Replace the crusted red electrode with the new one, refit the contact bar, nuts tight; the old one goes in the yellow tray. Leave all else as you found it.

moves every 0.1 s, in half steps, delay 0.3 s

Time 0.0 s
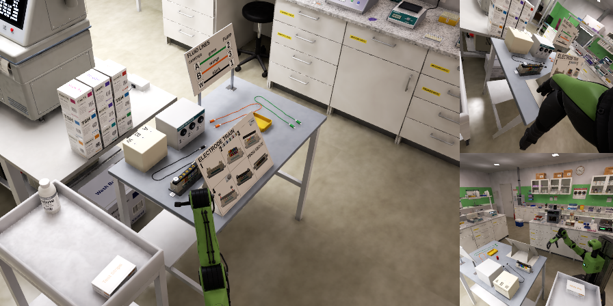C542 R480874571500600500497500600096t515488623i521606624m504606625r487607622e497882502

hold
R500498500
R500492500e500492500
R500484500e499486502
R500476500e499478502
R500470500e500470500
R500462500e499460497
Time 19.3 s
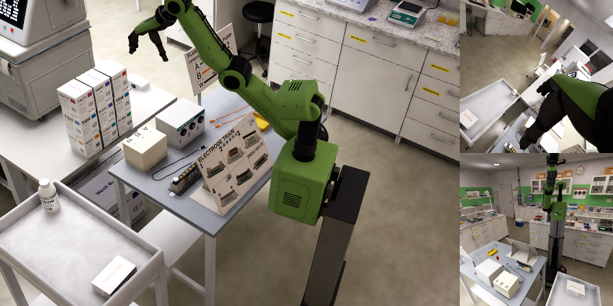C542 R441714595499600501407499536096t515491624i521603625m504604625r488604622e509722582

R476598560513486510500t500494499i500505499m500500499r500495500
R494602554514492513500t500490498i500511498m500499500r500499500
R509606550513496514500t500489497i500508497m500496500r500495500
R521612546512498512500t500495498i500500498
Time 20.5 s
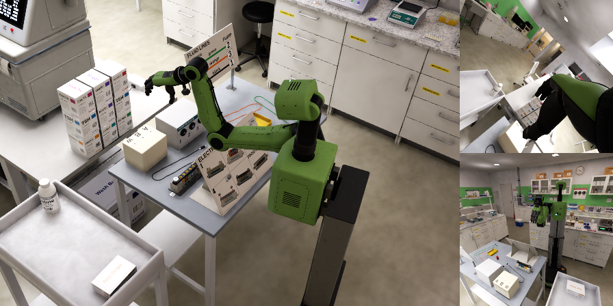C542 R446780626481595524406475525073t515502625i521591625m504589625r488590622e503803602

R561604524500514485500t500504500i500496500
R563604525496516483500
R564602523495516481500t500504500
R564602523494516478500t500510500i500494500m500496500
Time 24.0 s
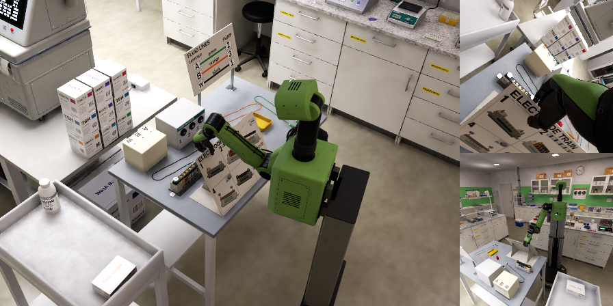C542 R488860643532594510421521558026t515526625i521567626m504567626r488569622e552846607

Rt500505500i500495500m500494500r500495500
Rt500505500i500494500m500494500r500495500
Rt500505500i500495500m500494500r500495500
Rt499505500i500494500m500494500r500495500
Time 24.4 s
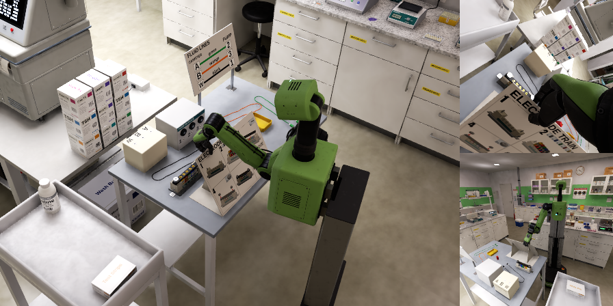C542 R488860643532594510421521558015t515532625i521562626m504561626r488563622e552846607

Rt499505500i500494500m500494500r500495500
Rt500505500i500494500m500500499r500495500
Rt501505498i500498499m500498498r500499499
Rt501512495i499496497m500496497r500497499
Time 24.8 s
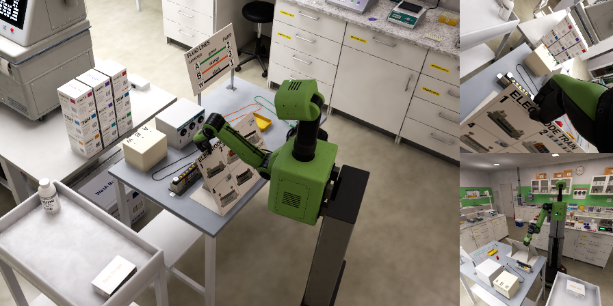C542 R488860643532594510421521558002t515537625i521554626m504554626r488557622e552846607

Rt502518492i499491495m500494497r500496498
Rr500497499
R501498503t502518494m500494498r501496499
R507498509503502499500t502517494
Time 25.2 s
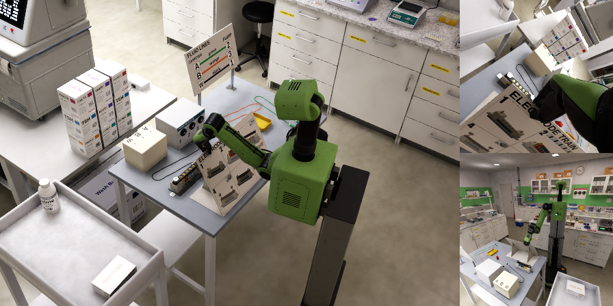C542 R488860643532594510421521558000t515538624i521552626m504554625r487556622e552846607

R514498517503504497500r501496498
R525500528506506496500m501493497r500495498
R532500538508506492500
R534500543509506493500
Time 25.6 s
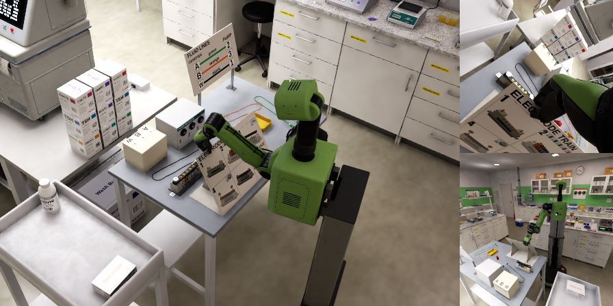C542 R489860644533594511421521558000t515540624i521552625m503554626r488556622e552846607

R534500543509506493500
R535500541509506493500
R535500541509506493500
R536500544508508492500
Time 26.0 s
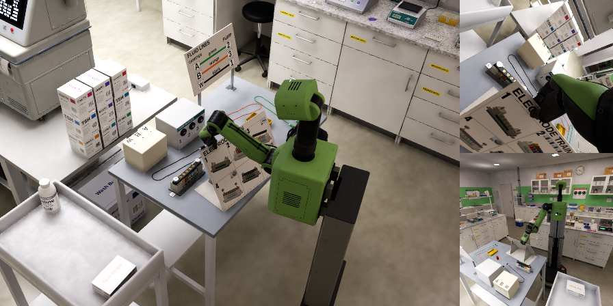C542 R496860653539591515426521563000t515540624i521553625m504554626r487556622e558844613

R537500545508508492500
R536500544508506492500
R536500544508506492500
R536500544508508492500
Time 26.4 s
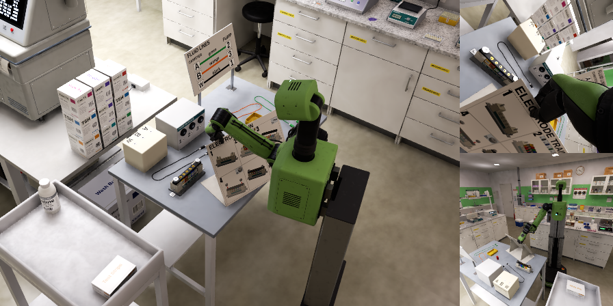C542 R503860661544588518430521568000t516540624i521553625m504554626r487555622e562842617

R538500543508508492500
R536500542508510492500
R536500544507510494500
R536500544505510493500
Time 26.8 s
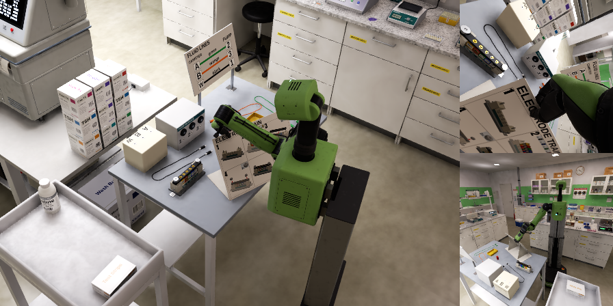C542 R511860672551584520436521574000t516540624i521553625m504554626r487553621e568839623

R536500542506510492500t500516494m500492496
R536500542505510493500
R535500541505510493500
R527500533504508495500m501491495
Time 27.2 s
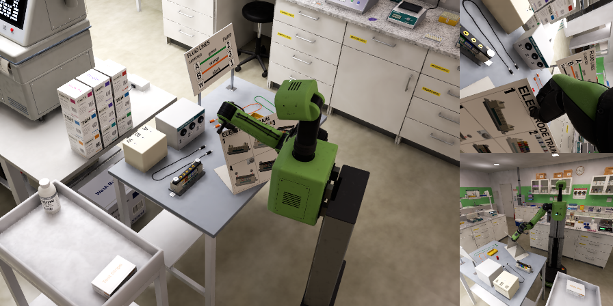C542 R519860681557580519443521579000t515540624i521553625m504554627r487552621e571835628

R520498524503506497500
R512498512
hold
hold
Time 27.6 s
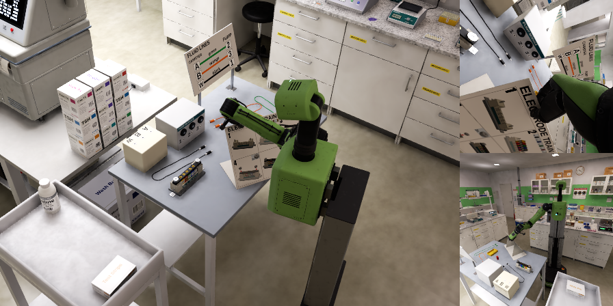C542 R524861688560578517449521583000t515540624i521553625m504554627r487552621e573833630

hold
hold
R502500501
hold
R503498499t501515494m501490494r500500501
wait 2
Rr500499500
Rt500511496i500494498m500492496
R502498501t500504499i500498499m500497499
